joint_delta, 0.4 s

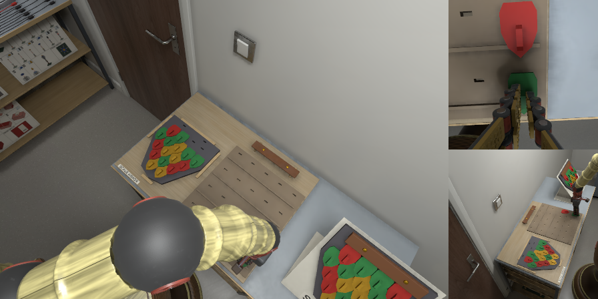R joints 29 17 39 100 -7 30 -22, 420 -233 49, -12 0 -99, 0 -100 0, 7. Torso joints 254. Base. Camera 284 -223 1042, 36 29 -89, 65 -76 2

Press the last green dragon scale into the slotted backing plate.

R498486493507503514499493
